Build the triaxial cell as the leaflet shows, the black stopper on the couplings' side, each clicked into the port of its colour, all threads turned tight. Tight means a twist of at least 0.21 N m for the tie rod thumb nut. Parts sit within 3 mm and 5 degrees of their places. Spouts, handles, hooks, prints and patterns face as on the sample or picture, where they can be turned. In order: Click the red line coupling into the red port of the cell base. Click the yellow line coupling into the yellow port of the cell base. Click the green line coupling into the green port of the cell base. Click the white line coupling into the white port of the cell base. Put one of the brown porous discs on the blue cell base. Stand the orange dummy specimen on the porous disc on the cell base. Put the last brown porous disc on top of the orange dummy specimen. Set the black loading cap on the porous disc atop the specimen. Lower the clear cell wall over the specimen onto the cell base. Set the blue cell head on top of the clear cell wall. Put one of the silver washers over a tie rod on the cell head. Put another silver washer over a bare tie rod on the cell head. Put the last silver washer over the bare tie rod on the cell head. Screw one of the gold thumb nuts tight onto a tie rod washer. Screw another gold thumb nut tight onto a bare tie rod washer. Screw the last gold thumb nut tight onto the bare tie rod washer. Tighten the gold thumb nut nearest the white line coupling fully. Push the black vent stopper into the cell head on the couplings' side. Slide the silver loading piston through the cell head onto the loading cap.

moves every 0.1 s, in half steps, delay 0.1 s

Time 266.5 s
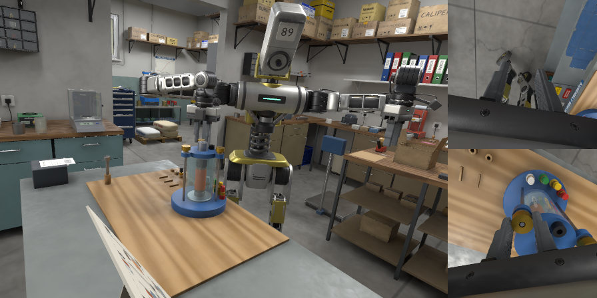C515 R481558475500600500596500471028e422514515 L636541455500600500420500440037e671510513

R500500500500562500500
R500500500500576500500
R500500500500582500500
R500500500500580500500
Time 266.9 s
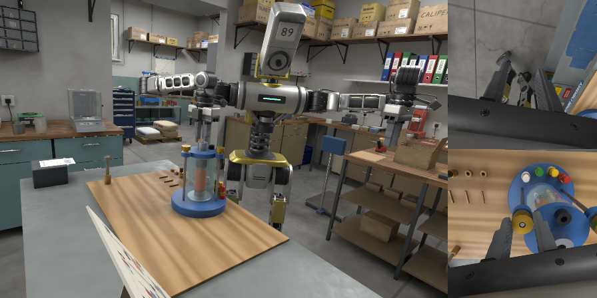C515 R481558475500600500570500429030e422515515 L636541455500600500420500440037e671510513

R500500500500570500500
R500500500500556500500
R500500500500536500500
hold
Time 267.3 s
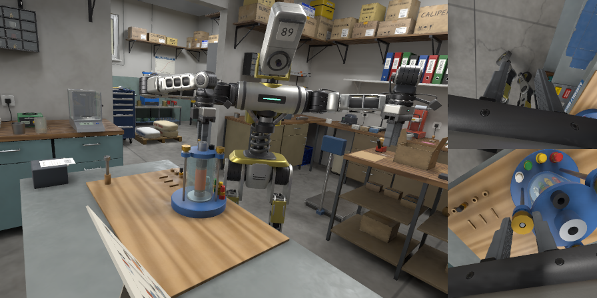C515 R481558475500600500538500408029e422515515 L636541455500600500420500440037e671510513

hold
R500500500500504500510
R500500500500504500509
R500500500500502500500
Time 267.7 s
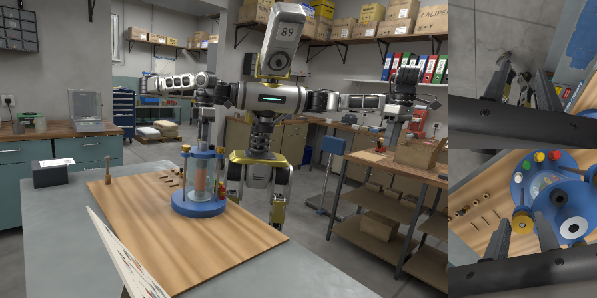C515 R481558475500600500536500407038e422515515 L636541455500600500420500440037e671510513

hold
R500498500
R500488500
R500476500500498500500
R505466497500490500500
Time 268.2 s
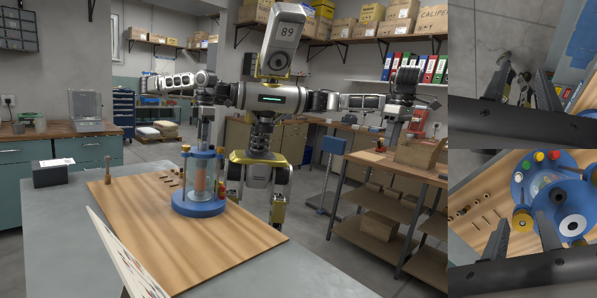C515 R481555475500600500537500407038e422514515 L636541455500600500420500440037e671510513

R511462496500478500500
R515470494500470500500
R518486495500466500488
R519496494500464500500
